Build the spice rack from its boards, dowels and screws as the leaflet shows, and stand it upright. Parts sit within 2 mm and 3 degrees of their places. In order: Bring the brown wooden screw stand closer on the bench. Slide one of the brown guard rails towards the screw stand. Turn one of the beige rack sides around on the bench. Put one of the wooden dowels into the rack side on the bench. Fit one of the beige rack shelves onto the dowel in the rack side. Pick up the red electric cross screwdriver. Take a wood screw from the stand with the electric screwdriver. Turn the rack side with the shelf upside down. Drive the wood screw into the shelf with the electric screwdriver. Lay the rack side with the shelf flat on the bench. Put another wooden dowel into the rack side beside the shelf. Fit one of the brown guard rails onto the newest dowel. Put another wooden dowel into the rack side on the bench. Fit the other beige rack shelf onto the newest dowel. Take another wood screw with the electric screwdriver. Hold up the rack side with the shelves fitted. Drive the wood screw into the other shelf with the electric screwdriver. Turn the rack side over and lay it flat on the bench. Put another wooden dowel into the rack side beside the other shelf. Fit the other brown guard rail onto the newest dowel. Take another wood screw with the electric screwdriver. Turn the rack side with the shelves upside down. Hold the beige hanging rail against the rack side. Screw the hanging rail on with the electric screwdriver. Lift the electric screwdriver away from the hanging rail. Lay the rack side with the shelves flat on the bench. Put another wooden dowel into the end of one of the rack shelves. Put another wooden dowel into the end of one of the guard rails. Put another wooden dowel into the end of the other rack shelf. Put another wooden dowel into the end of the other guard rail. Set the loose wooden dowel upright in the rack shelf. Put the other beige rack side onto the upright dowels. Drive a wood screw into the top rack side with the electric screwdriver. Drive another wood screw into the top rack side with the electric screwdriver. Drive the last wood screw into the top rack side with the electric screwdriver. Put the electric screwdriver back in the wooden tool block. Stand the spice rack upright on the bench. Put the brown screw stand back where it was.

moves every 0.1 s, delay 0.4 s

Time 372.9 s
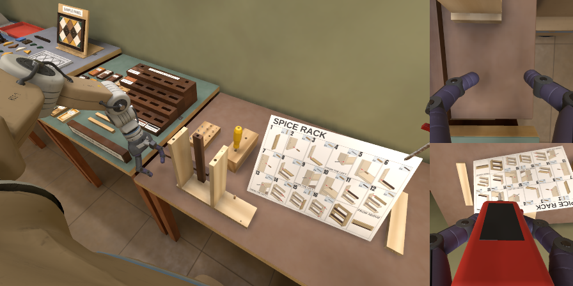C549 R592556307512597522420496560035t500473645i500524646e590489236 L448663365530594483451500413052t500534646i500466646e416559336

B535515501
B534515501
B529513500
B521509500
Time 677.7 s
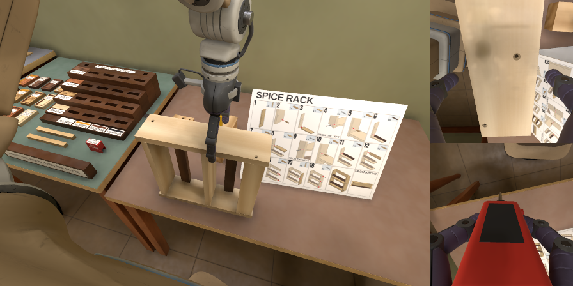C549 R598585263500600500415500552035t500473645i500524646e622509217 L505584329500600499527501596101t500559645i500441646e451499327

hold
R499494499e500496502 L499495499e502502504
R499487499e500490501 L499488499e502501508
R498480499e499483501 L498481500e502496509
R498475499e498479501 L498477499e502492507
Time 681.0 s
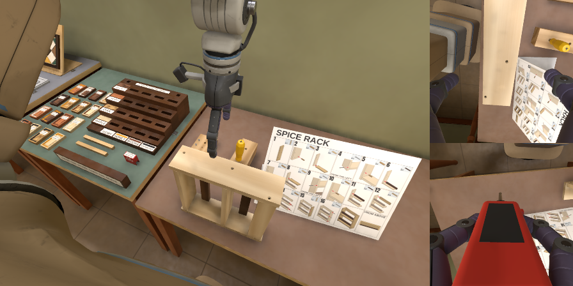C549 R598586264500600500415500552035t500473645i500524646e622509218 L505584330500600499527501596100t500559646i500442646e452508333

B516507578
B517507582
B517508583
B518508585
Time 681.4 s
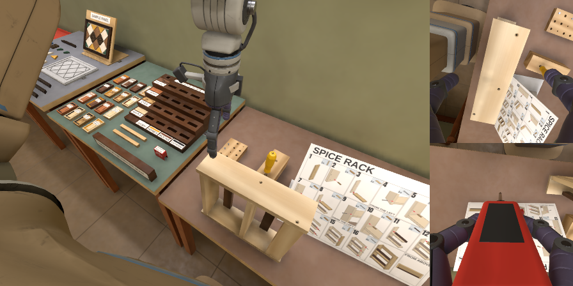C549 R598586264500600500415500552035t500473645i500524646e622509218 L505584330500600499527501596100t500559646i500442646e451508332

B517508583
B517508584
B517508582
B517507581
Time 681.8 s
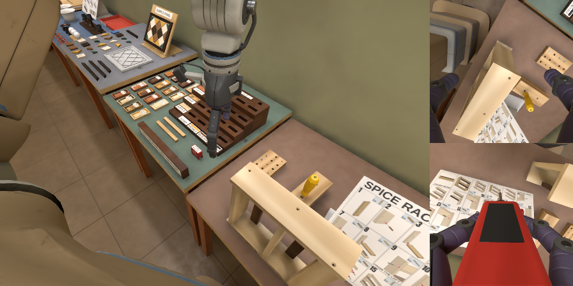C549 R598586264500600500415500552035t500473645i500524646e622509218 L505584330500600499527501596100t500559646i500442646e451508332

B516507577
B516507573
B515507571
B514506566
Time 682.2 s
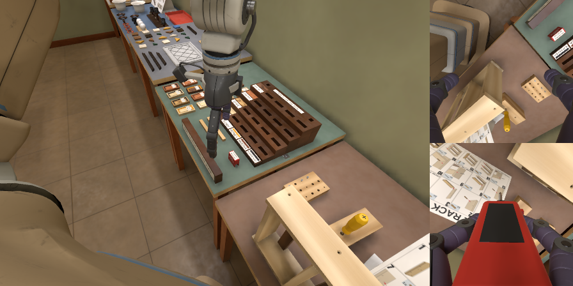C549 R598586264500600500415500552035t500473645i500524646e622509217 L505584330500600499527501596100t500559646i500442646e451508332

B512505560
B512504555
B510504548
B508504540
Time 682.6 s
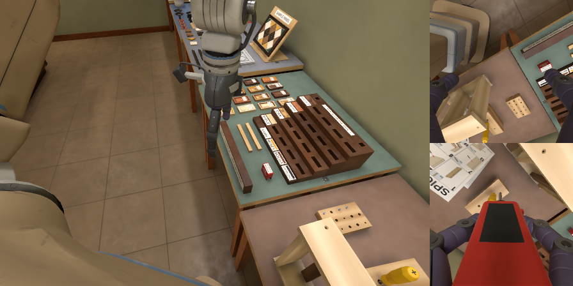C549 R598586264500600500415500552035t500473645i500524646e622509217 L505584330500600499527501596100t500559646i500442646e451507332

B507503534
B506502526
B504501517
B502501509
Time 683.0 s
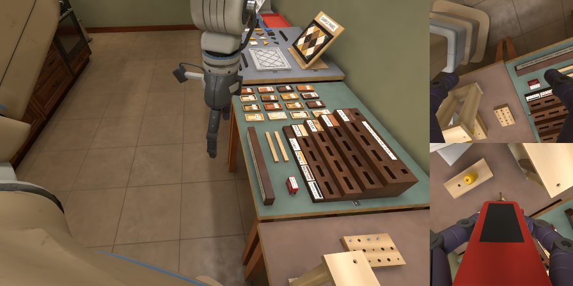C549 R598586264500600500415500552035t500473645i500524646e622509217 L505584330500600499527501596100t500559646i500442646e451507332

hold
hold
hold
hold
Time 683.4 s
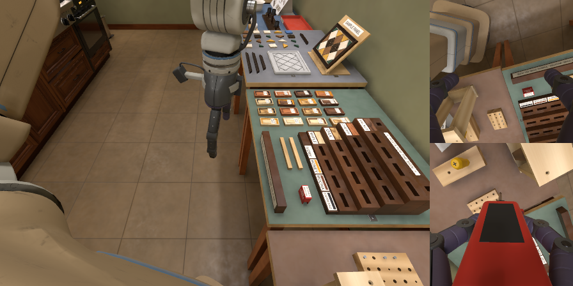C549 R598586264500600500415500552035t500473645i500524646e622509217 L505584330500600499527501596100t500559646i500442646e452507332

hold
R505507503500502500500e500502503
R513518508500503500500e500504505
R520529513500505500500e499505509
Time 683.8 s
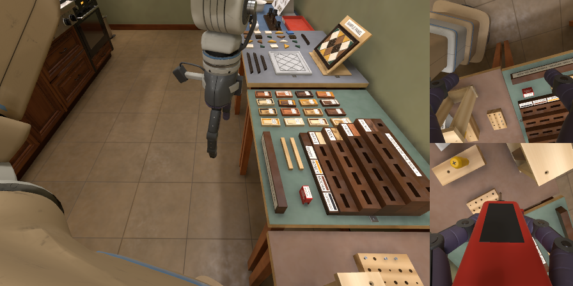C549 R598586264500600500415500552035t500473645i500524646e622509218 L505584330500600499527501596100t500559646i500442646e452508332

R526536517501507500500e500510513
R530540520501508500500e503519516
R532544520501508500500e503527520
R533546520501508500500e502531522
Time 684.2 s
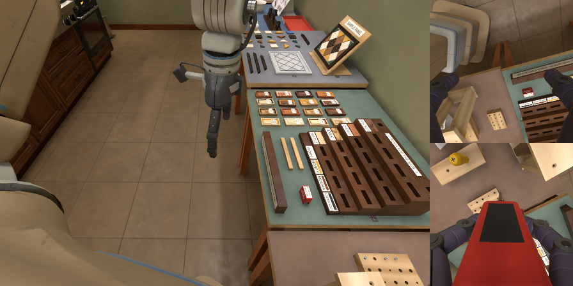C549 R604594268500600499417500556035t500473645i500524646e623510220 L505583330500600499527501596100t500559646i500442646e452507332

R532545521501508499500
R532545521501508499500e498538523
R531544520501508499500
R531543520501508499500
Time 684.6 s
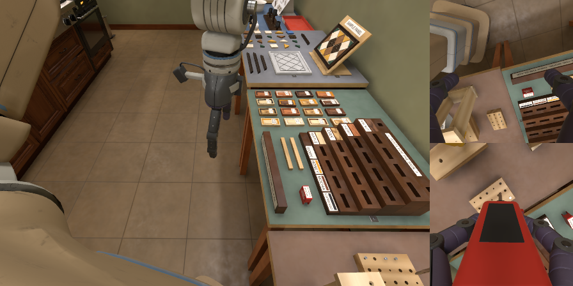C549 R617613276498600499424499565035t500473645i500524646e624521227 L505584330500600499527501596100t500559646i500442646e452507332

R528539519502507499500e485543527
R520528514502506500500
R513520508501505500500
R506508504
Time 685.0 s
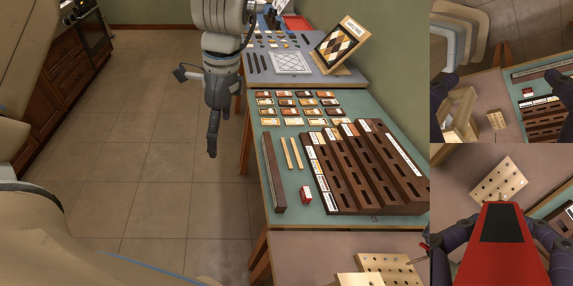C549 R631633285499600499433499574035t500473645i500524646e621537238 L505583330500600499527501596100t500559646i500442646e451507332

R501501501
hold
hold
hold
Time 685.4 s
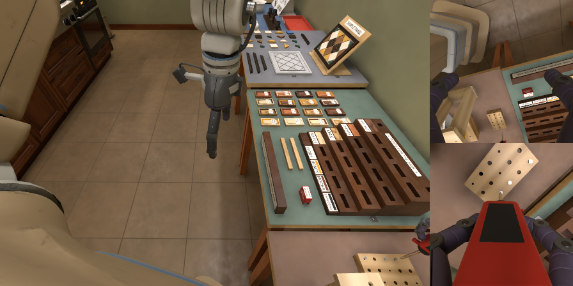C549 R638643289498600500437498578035t500473645i500524646e615548244 L505584330500600499527501596100t500559646i500442646e451508332

hold
R497497498
R496496498
hold
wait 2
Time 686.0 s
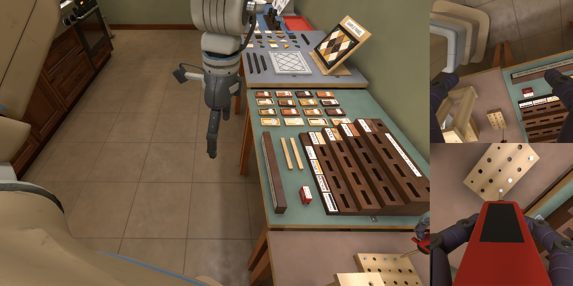C549 R638643290498600501437498578035t500473645i500524646e615548245 L505584330500600499527501596100t500559646i500442646e451508332

R498502498500500499500
R497506499
R497506499
R498504499
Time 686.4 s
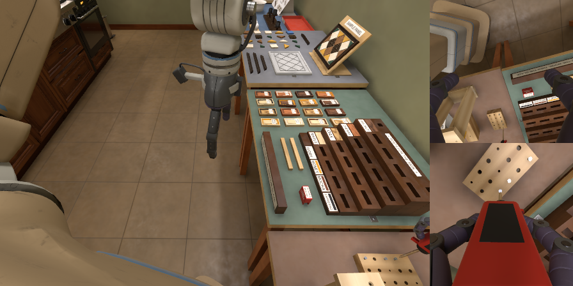C549 R638643290498600501437498578035t500473645i500524646e616548244 L505584330500600499527501596100t500559646i500442646e451508332

R498502498
R498502498
R498501498
R498502498
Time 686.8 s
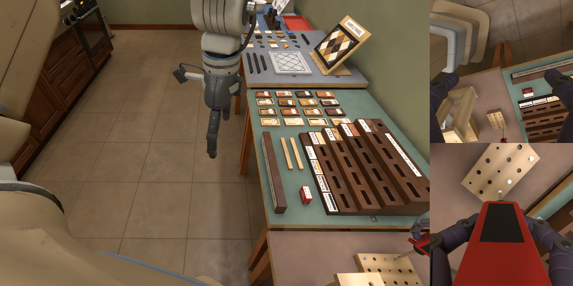C549 R638646290499600501437499578035t500473645i500524646e614551245 L505584330500600499527501596100t500559646i500442646e451508332

hold
hold
hold
hold
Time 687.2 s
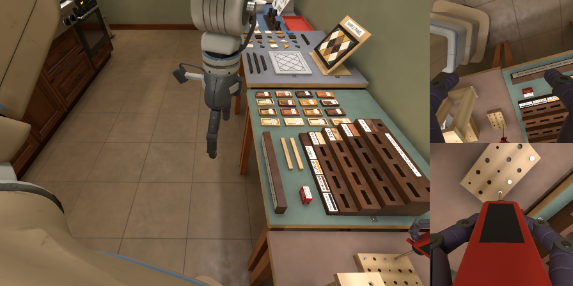C549 R638647291499600501437499578035t500473645i500524646e614552246 L505584330500600499527501596100t500559646i500442646e452508332

hold
R498492497
R498484497
R499474498
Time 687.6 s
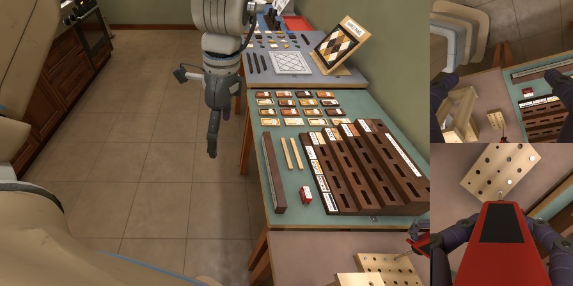C549 R638647291499600501437499578035t500473645i500524646e614552246 L505584330500600499527501596100t500559646i500442646e452508332

R498469498
R498472498
R498479498
R498487498
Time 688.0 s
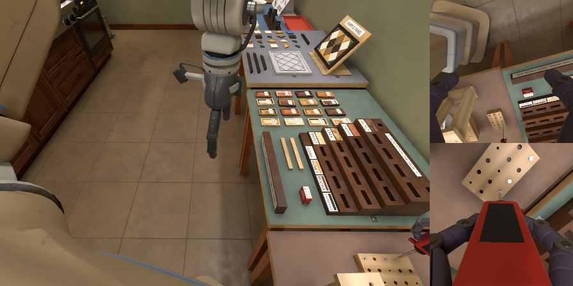C549 R638642290499600501437499578035t500473645i500524646e616547244 L505584330500600499527501596100t500559646i500442646e451508332

R498494498
hold
hold
R493486496
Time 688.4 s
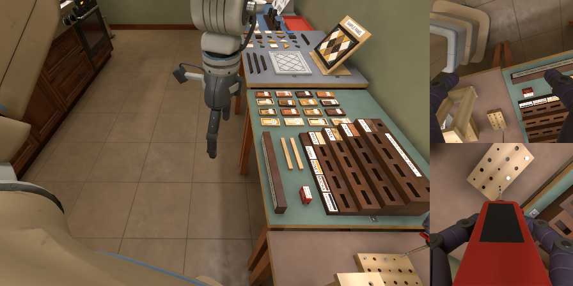C549 R638634290499600501437499578035t500473645i500524646e617542243 L505584330500600499527501596100t500559646i500442646e451508332

R487473494
R482458492
R477448491
R474443490e499460488
R473440490e492453491
